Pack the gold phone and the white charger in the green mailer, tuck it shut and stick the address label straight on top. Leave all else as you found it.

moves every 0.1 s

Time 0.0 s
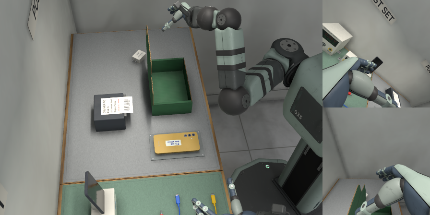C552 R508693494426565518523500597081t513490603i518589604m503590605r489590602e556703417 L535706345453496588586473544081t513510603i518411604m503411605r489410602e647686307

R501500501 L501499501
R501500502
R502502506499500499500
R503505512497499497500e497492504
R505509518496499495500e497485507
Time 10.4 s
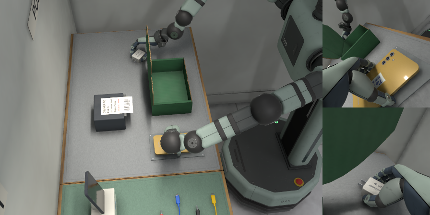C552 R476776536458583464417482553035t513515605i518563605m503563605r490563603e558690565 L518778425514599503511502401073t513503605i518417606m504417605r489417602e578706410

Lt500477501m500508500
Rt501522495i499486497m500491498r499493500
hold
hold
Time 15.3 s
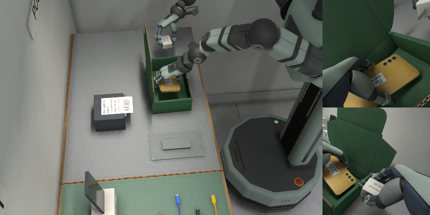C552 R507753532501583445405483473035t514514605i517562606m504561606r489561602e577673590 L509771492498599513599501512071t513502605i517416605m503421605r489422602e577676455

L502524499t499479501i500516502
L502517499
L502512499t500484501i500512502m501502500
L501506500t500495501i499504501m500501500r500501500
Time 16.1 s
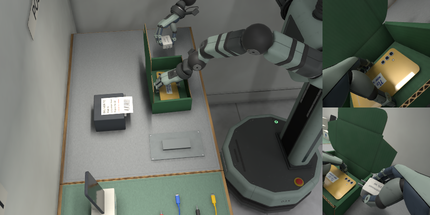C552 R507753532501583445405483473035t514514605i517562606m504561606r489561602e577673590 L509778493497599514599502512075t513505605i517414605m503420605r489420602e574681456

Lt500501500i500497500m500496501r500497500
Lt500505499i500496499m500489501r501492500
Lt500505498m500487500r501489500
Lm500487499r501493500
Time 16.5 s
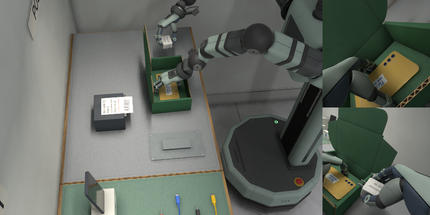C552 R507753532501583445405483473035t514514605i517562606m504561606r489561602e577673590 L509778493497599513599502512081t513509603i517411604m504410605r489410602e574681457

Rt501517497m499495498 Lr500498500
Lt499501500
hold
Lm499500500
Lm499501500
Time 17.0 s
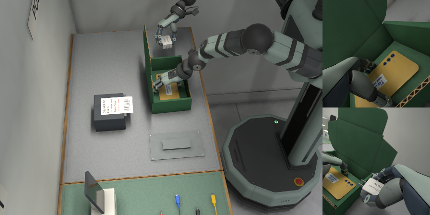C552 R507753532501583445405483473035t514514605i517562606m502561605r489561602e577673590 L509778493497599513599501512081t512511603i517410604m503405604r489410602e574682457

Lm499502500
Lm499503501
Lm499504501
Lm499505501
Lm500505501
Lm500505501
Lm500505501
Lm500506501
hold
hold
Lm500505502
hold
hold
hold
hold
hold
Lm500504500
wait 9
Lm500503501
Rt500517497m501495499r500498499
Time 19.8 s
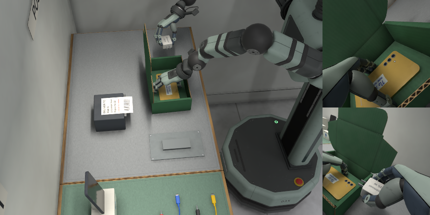C552 R507753532501583445405483473035t514514605i517562606m502561605r489561602e577673590 L509778492497599513599502512081t512511603i517410604m503411605r489410602e574681457

hold
hold
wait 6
L502500499m500502500
R501499497 L502498499t500498500i500502501m500505500r500502500
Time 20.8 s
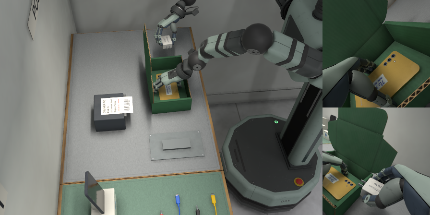C552 R507753532501583445405483473035t514514605i517562606m503562605r489561602e577673590 L509778492497599513599502512081t512511603i517410604m503411605r489410602e574681457

R502500485500499500500 L502487499501500500500
R503502471500498500500t499517497r500499500 L503472498502500502500t500495501i500506501m500503500
R503505457500498500500 L506457495503499504500t500492501i500509501m500502500r500504500e513474485
R503507448501498500500 L509448492504499506500t500490501i501510500m500505500r500507500
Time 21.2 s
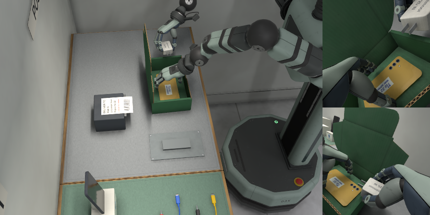C552 R507754522502583445406483471035t513514605i517562606m503562605r489561602e573673584 L510768492494599516599504512076t512505604i517417605m503415605r490413602e578674453

R504512445 L509443491506499508500t500489500i501510500m500508500r500510500
R504518447 L509442491507500509500t500489500i500510500m500510500r500510500
R503523454500501501500 L507442491508501510500t500489500i500510500m500510500r500510500
R502526460499503501500 L505442490509502510500t500489500i500511500m500511500r500511500
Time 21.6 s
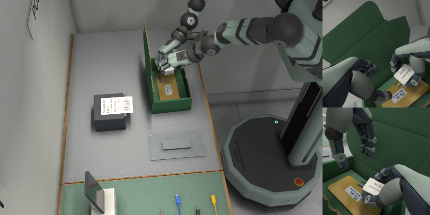C552 R508762500502584445406483470035t512514605i517562606m503562605r489561602e565676569 L513744489482595525598515513051t513491604i518430605m504426605r490425602e589660443

R502526470t501517497 L501443489511504511500t500494500i500505500m500511500r500511500
R502524479500502500500 L497444488512505512500t500496500i500505500m500505500r500510500
R501520490 L491445486514506513500t500497500i500504500m500505500r500505500
R501514496t501513498i500493499m500496499r500499500 L485447486515506513500t500497500i500503500m500504500r500503500
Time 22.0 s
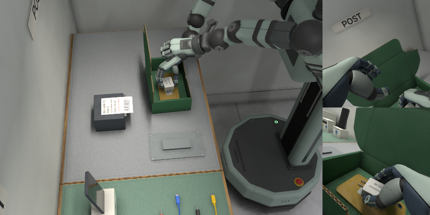C552 R509772490501584445405483473035t513514605i517562606m503562605r489561602e560684560 L511720484469585542595530511035t513484605i518438605m504436605r490437602e599656427

Rt500504500i500498500m500499500 L476456485517507514500i500502500m500502500
Rt500499500i500501500m500501500r500501500 L470468486518507514500t501491498i500506499m500503499
L470486488516505511500t500499500i500501500m500501500r500501500
Ri500501500m500501500r500502500 L475499492512504508500i500498500
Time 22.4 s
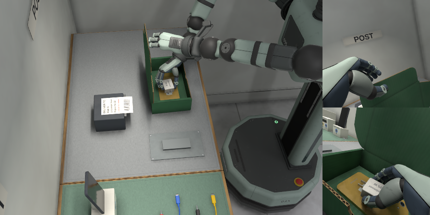C552 R509774490500584445405483473039t513512605i517564606m503563605r489562602e559685560 L499706479459566563589544511025t513479604i518443605m504440605r490438602e597664414

Rt500499500i500501500m500501500 L486503497507502504500
Rt500497500i500503500m500503500r500504500
Rt500494500i500507500m500507500r500508500 L502498502501500501500
Rt500494500i500508500m500508500r500511500
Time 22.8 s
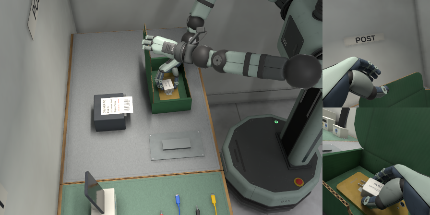C552 R509774490500584445405483473045t513509605i517567606m503566606r489566602e559685560 L495707478458560568587547513030t513482604i518439605m504439605r490439602e594669412

Ri500505500r500507500
Rr500503500
hold
R501500501
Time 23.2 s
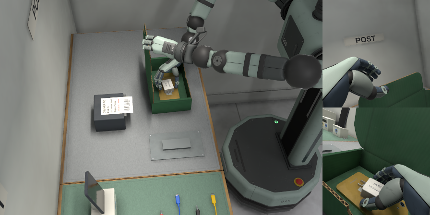C552 R509774490501584445405483473053t513506605i517572606m503572605r489573602e559685560 L495707478458560568587547513030t513482604i518439605m504439605r490439602e594669412

R501500502
hold
Rt498499500
Rt498499499
hold
R500494502t498497499i500502500m500502500r500501500 L500503502
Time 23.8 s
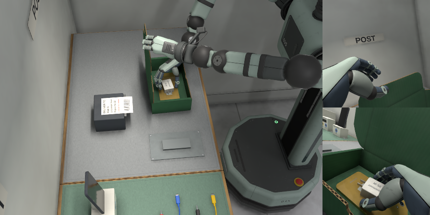C552 R509774491501584445405483473054t513505604i517572606m503572605r489573602e559685560 L495707478458560568587547513030t513482604i518439605m504439605r490439602e594669412

R499484506499501500500 L499510505
R497474515498501500500t500505501i500498500m500496500r500496500 L499516507t500497500i500503500m500504500r500504500
R495470527496502500500t500510501i500494500m500492500r500492500 L500517508t500495500i500504500m500505500r500505500
R493469537494503499500t500513501i500491500m500489500r500490500 L500516508t500495500i500504500m500505500r500505500
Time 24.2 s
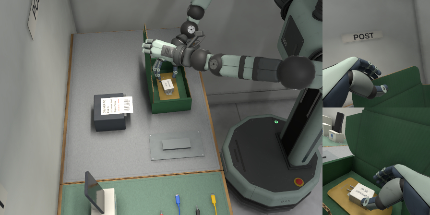C552 R507763499499581442405482476045t512510605i517569606m503567606r489568602e563680567 L495713481458560568587547513023t513478604i518442605m504443605r490443602e591671414

R493471543493504498500t500510500i500490500m500495500r500495500 L500513507t500496500i500504500m500505500r500505500
R492472545493504498500t500503500i500496500m500495500r500495500e517495540 L501509504t500496500i500499500m500505500r500505500
R492473545493505498500t500502500i500496500e518497539 Lt500496500i500499500m500505500r500505500
R490474545493505497500t501504499i500496499m500497499 Lt500496500m500505500r500505500
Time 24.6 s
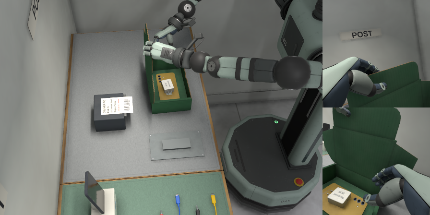C552 R503752517498575434403483484032t512517605i517562606m503561606r489562602e570676583 L494717483458560568587547513015t513474605i518442605m504449606r490449602e589673415

R488473543492505496500t500501500i500498500m500499500 Lt500496500m500506500r500505500
R484472541492505495500 Lt500496500m500506500r500505500
R480471538492504495500t500499500 Lt500496500m500506499r500505500
R476472530492503495500 L503500500499500504500t500495500m500501499r500505500e498506497
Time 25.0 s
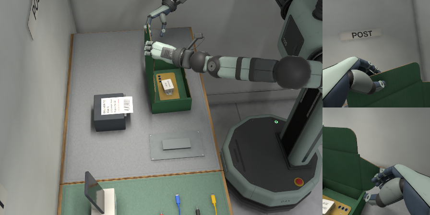C552 R495740534498567426401489492030t513518605i517561606m503561606r489561602e577676594 L494717483457560568587548512008t513469605i518442605m504455606r490455602e589673415

R474475520493501495500 L507501501499500510500t500495500
R475481507495500495500 L510502500498500516500t500495500
R480489496497499496500 L512502500498500520500t500497498i500502499m500502499r500497500
R488496492498499498500 L513503501498500522500t501491496i500506499m500505499
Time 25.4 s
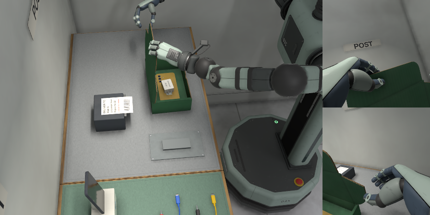C552 R486734536503562421400495492030t513518605i517561606m503561606r489561602e574680593 L498717483444551566573567510003t513464604i518444605m503454605r490456602e588677412

R496498494 L513504501498500522500t501490495i500507498m500506498
L513506501497500522500t500494497i500504499m500505498
L513507501497500523500t500493497i499505499m500505497
L512508501497500523500t499492496i499507498
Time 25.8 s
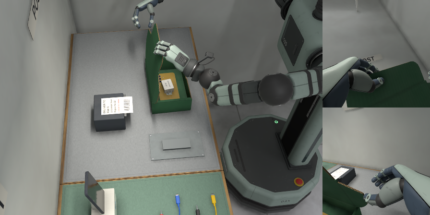C552 R485733535503561421400495492030t513518605i517561606m503561606r489561602e573681592 L502719484431534564549587507000t515462603i517444605m503455605r490454602e581687413

L511510501497500523500t499490496i500509498m501506497e482546506
L509512500497500523500t499489495i500511497m501507497e487553500
L508515500497500523500t499488494i500512496m501508496r500502499e491557499
Re498502499 L505520500497500521500t497489495i500513496e494555503
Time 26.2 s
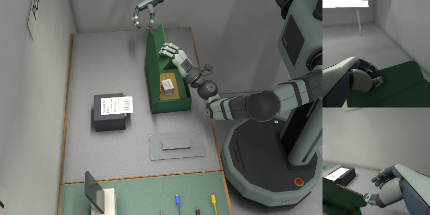C552 R485733535503561421400495492030t513518605i517561606m503561606r489561602e573681592 L506722484423513563518598503000t516460602i518443605m503455606r489454602e576706414

L503526499498500516500r500503498e496550507
L500530499498500510500t496491496m501509495e498544508
L497528498499500505500t495494498m501512494r501503499e502537504
L496519498500500500500t498497499i499504499m500508497r501504499e504524499
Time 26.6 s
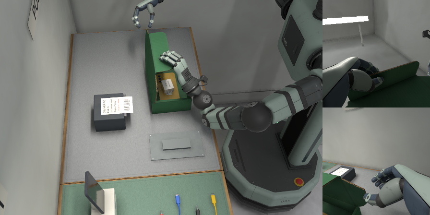C552 R485733535503561421400495492030t513518605i517561606m503561606r489561602e572681592 L506730484422503562504600501000t514461603i518450603m503450607r489449604e576723415

L497504499500500496500t501497499i500496501m500502500r501505498e505508493
L499491499500500493500t502496498m500502499r500506498
L500484498501501490500t502497498i500495501m500502499r500505498
L501482497502501487500i500497500m500502498r501504498
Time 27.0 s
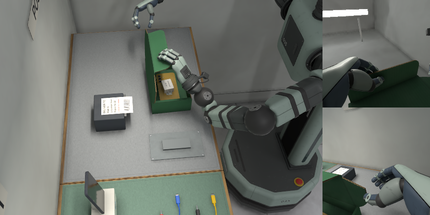C552 R485733535503561421400495492030t513518605i517561606m503561606r489561602e573681592 L505726484423510562515599502001t516460602i518445605m503449607r489451603e578721411

L501481496502500486500t500500499i500497500m500501499r501502498
L509481494501502487500t500505500i500495500m501497499r500496499
L521482492501504490500t498517501i500491500m501489498r500489500
L529485486501507488500t497519503i500490501r500491500
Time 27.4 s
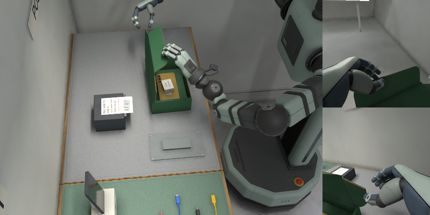C552 R485733535503561421400495492030t513518605i517561606m503561606r489561602e573681592 L510720481427522565532595503017t515470602i518437605m503443605r489445602e583709403

L531487477501510482500r500492500
L523492469502511476500t498508501i500498500m500498500r500495500
L511499463504509472500i500501500
L497505460504505469500t500502500i500502500r500499500
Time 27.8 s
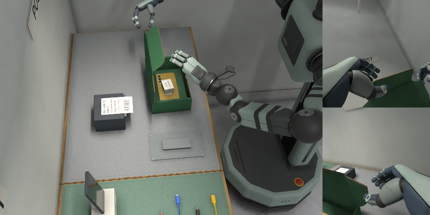C552 R485733535503561421400495492030t513518605i517561606m503561606r489561602e573681592 L518718468448541575563578501032t513481604i518434605m504439605r489439602e601696389

R500500500 L486510459504502468500t500502500i500502500
L478514460504498468500i500503500
L474517462504495468500i500503500
L472517466504493468500i500503500
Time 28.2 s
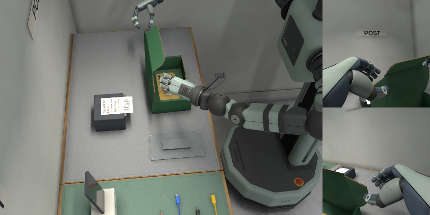C552 R485733535503561421400495492030t513518605i517561606m503561606r489561602e573681592 L509725452468555577591541508031t513482604i518437605m504439605r489439602e608689387

L472518470504492470500i500503500
L476517478503491474500
L481517488502492479500
L489511496501494487500
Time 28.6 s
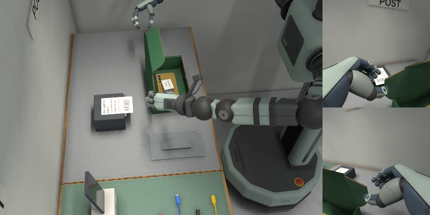C552 R485733535503561421400495492030t513518605i517561606m503561606r489561602e573681592 L500733444479560577598507520030t513482604i518439605m504439605r489439602e602685393

L496505499
hold
L501499500499500500500
hold
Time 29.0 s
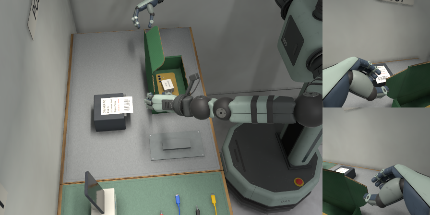C552 R485733535503561421400495492030t513518605i517561606m503561606r489561602e573681592 L500733443480561576597505522030t513482604i518439605m504439605r489439602e600685394

hold
R502505494 L500504507t500497500i500503500m500503500r500503500
R503510487t500502500i500496500m500498500r500498500 L500509513t500496500i500505500m500504500r500505500
R503512484t500505500i500493500m500494500r500495500 L499512516i500505500m500504500
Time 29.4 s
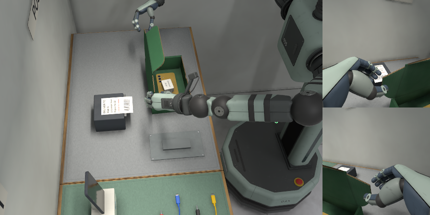C552 R485736532503561421400495492027t513519605i517558606m503559606r489560602e572681591 L499736447480562576598505522024t513479604i518443605m504442605r489442602e598685395

R503512484t500505500i500493500r500495500 L498511515t500497500i500505500m500504500r500505500
R502510487t500505500i500492500m500494500r500495500 L498509513t500497500i500505500m500504500r500504500
R502507490t500504500i500493500m500494500r500495500 L499507510t500497500i500505500m500504500r500505500
R502503494t500504500i500492499m500494500r500495500 L500503506t500497500i500505500m500504500r500505500
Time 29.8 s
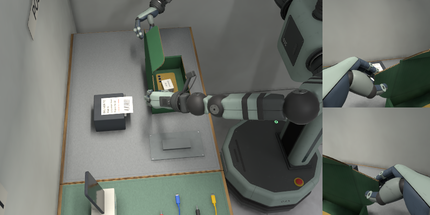C552 R486740527503561421400495492013t513525605i517549606m503551606r489553602e569683589 L498740452480562576597505522016t513476604i518449605m504447605r489448602e595686397

Rt500504500i500492499m500494499r500495500 Lt500497500i500505500m500504500r500505500
Rt500505500m500494500r500495500 Lt500496500i500506500m500505500r500505500
Rt500505500i500496500m500495500r500495500 L502500500t500496500i500506500m500505500r500505500
Rt500505500m500495500r500494500 Lt500496500i500506499m500505500r500505500
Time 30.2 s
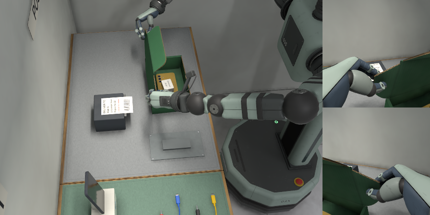C552 R486740526503561421400495492002t513530605i517543606m503545606r489547602e569683588 L498740452480561576597505522006t513472604i518455606m504453605r489454602e595686398

R502500500500502500500t500502500i500499500m500498500r500494500 L502500500501499500500t500496500i500502499m500505500r500505500
R504500500499507500500t500508497i500495498m501498499r500492500 L505500501501493500500t500496500m500505500
R508500500499514500500t501516493i499490495m501496497r501495499 L508500502501486500500t500499500i500501500m500502500r501501500
R512500499499519500500t502522490i499488494m501495496r501495498 L511500503501481500500t500493498i499505499m500501499r501502499
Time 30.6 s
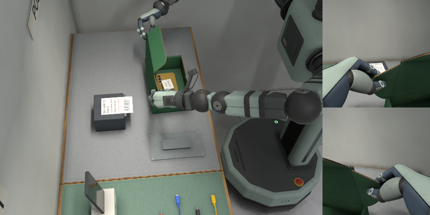C552 R487740526492560421400495506000t513531604i517541605m504543605r489543603e571680589 L499740452470561574594505534001t513470605i518456605m503456606r489456603e596685397

R514500498499522500500i499490495m500496497r501495497 L512500504501479500500t501485494i499510496m500503497r501503499
R514500497499523499500i500489495m500495498 L513500506501477500500t502480491i499512494m500505496r501504498e497492508
R513500496499523499500m500495498 L512500508501477500500i499510495r501505498
R513501494499522499500 L512500510501477500500i498511496m501506498r501506497
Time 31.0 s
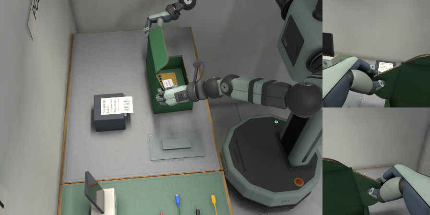C552 R491740526467559426407496537000t512532604i514541605m503543605r488543603e575673588 L503740454448560561578504562000t513468604i519458605m503456604r490456603e596681400

R513501493499522499500t504520492 L511501511502477500500
R514501491499523499500 L510501513502477500500i498512495
R513502488499523499500 L509501516502478500500r500504498
R512501485499523499500 L507500519501478500500
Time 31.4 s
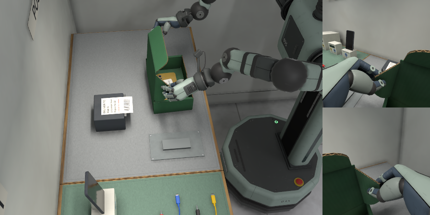C552 R496741523446559440424497565000t513532604i514542605m503542604r489541602e574667575 L507740457431559542554503584000t514468604i523458605m504458605r490458601e587675415

R511501483499522500500i502487494m501496498 L506500521501478500500e473494571
R509501481499519500500 L504500523501480501500t501480492i493513494m500503498r500501500e481495571
R507500481499515500500t501519491i501486494r501500500 L502499522501484501500e490496561
R505500485499509500500t499518492i500486494r500499500 L501499516e496499537
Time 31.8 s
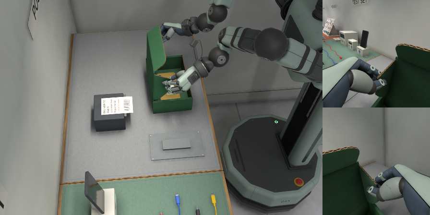C552 R498741519432558455443497582000t516533604i520545606m504543605r490539601e571666553 L507740464422558523531503595000t516468604i522455606m504459604r490459601e579672441

L501500509501498500500
L501500505t498481492i494517492r500501500
Rt495518492i494486494m499498499
R501499494t496514495i494489496 L500499506t498486494i495515494m500502499
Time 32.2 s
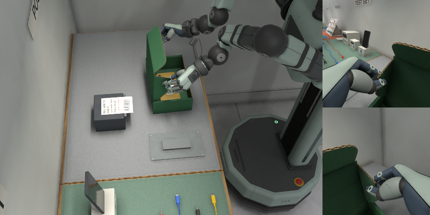C552 R498741518431558457445497583000t518533604i523545606m503542604r490538601e571666550 L508740464422558522529503596000t516467604i519454607m504457604r490460601e579672445

R500495496499493499500t498505499i498497499m500499500 L500497503501507499500t500495499i500505499m500501500e505493492
R499491499499487498500t500499500i501500500m501500500 L500494498500512498500t501501500i502500500m500501500r500499500e512486480
R500491503500482498500m501500500r500501500 L502494495500517498500m500501499r500498500e515487465
R500493505500480499500t500499499i502500499m500501499r500502500 L503495494500520498500t500501500i501501500m500500499r500498500
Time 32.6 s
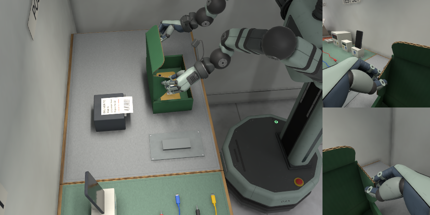C552 R498738519442560445431498572002t519530604i523547607m504543605r490538601e573664561 L508739463428560535545502589003t517470604i521451607m504457604r490459601e583668438

R500496506500480500500m500501499 L503497492500520499500t500501500i501501500m500498500r500498500
R500498507500479500500t499497500i500503499m500505500r500505500 L502498491500520500500t500503500i501500500m500496500r500496500
R499498508500479500500t497493500i498509499m500509500r500509501 L501498491500520500500t498507499i500497498m500493500r500491501
R498498509500479500500t495488500i497512499m500512501r500512501 L501498491500521500500t496511499i499491497m500490500r500491500
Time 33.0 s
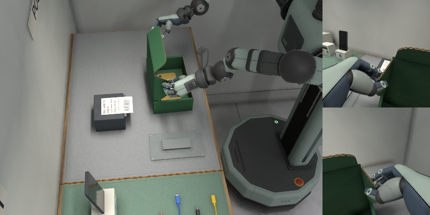C552 R498738522460561431413499550013t517526604i523554606m504550604r489546601e576667582 L508738460441561553568502573012t516474604i521449607m504452604r490452602e591669416

R498498508500480501500t496488500i495513498m500512501r500514501 L501498491500520500500t496512500i497486496m500488501r500490500
R498499509501480501500t497489500i496512498m500512501r500515500 L500499489499520500500t497511500i497485495m500488501r500488500
R497499514502482500500t498490500i497508500m500512500r500516500 L502499485499518500500t499511500i497489499m499488500r500486501
R496499519503482499500t499491500i499506501m500510500r500513500 L503499481498517500500t499510500i499493501m499489500r500486501
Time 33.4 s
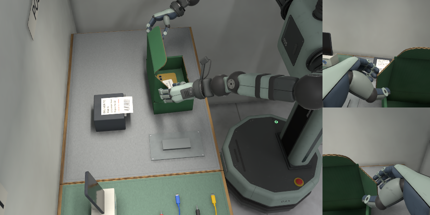C552 R497738527479562424403498525042t513512604i518568604m504565605r489565602e579673593 L509738455458561567585502553042t513488604i518432603m504436605r490437602e600675401

R492498518504478499500t499495500i500502501 L497499480497521500500t500506500i500497502
R487498514504473500500t500499500 L489499481496526500500t500502501i500500502
R482498509503471500500 L482499484495528500500t500499500
R480498504502471499500 L479499490495528500500t500498500
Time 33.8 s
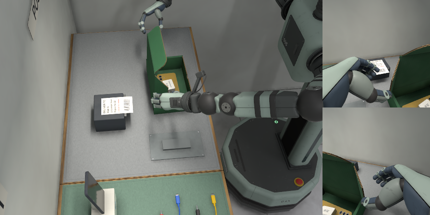C552 R492737532509566425401498487047t513509604i518569605m504569605r489570602e576679595 L505738447483566574598504519048t513492604i518431605m503431605r490431602e601681395

R481498498502472499500 L479498499496527500500
R483498494502473500500 L480497504496526501500
R486498491501478501500 L484496507497521501500
R490498491500484501500e478538475 L489497508498515500500
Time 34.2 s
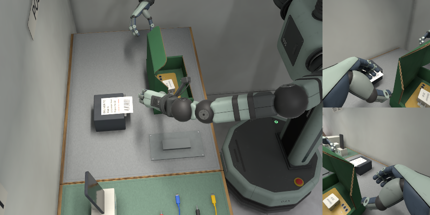C552 R485737529534568435412499453047t513510604i518569605m504569605r489570602e563693585 L497737449508569572599505485047t513491604i518431606m503431605r490431602e589687403

R493497490500488501500e483531475 L493497509499512499500
R493496490501489501500 L494497509499511499500
R494497488501489501500 L494497510499511500500
R498500484502491501500 L494498513499512499500
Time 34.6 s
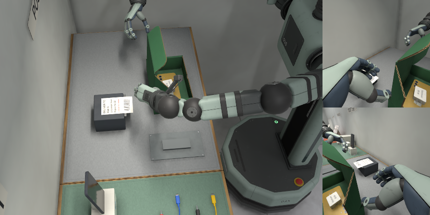C552 R482736524543569442421499439047t513510604i518569605m504569605r489570602e556706571 L494736453520570568595503469047t513491604i518431606m503431605r490431602e582692410

R504499482501493502500 L497498516499512498500
R510497486501496502500e501486501 L505499516500507499500e488512516
R516497491e507473525 L512498514500503500500e502496501
R520496493 L515497513
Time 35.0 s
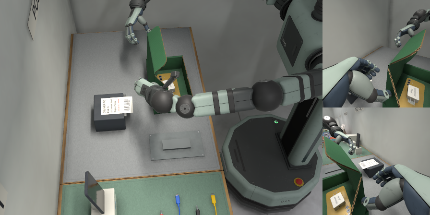C552 R485736519545570445424498435047t513510604i518569605m504569605r489570602e556703569 L496736459528570566592502460047t512491604i518431606m503431605r490431602e578695415

R518498491500500500500 L513497514
R513500487 L508502515
R509501485500499500500t501503500i500498500m500498500r500498500 L504501515t501497500i500502500m500502500r500502500
R507500486500497500500t501506500i500495500m500495500r500495500 L503500515500503500500t501494500i500505500m500505500r500505500
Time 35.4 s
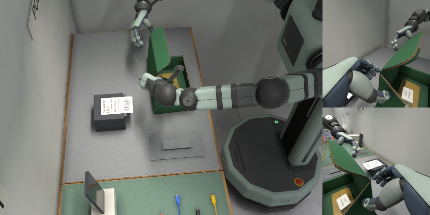C552 R490736514546570446425498434047t511508604i518568605m504568605r489569602e558698575 L498736465528570565591501460047t511491604i518432606m503432605r490432602e579691414

R506500487500495500500r500495500 L502499513500505501500
R503500491500494501500t502502500i500495500m500495500r500495500 L500500509500506501500t502499500i500505499m500505500r500505500
R502500494500495502500t502503500i499500500m499500500r500495500 L500500505500505502500t502498500i500501499m500499500r500506500
R501500496500496502500t502508500i499498500m499500500r500496500 L500500503500504502500t502493500i500502500m501500500
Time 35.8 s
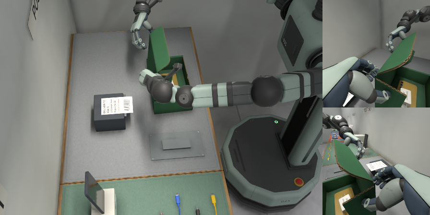C552 R490736512549571449430497429043t511508604i518564605m503564605r489562602e557700570 L498736467532571563588503452043t511491604i518437605m503436605r490439602e577694417

R502500497500497502500t502510500 L501500502500503502500t502491500i500502500
Ri500498500 Lt502491500m500501500
hold
hold
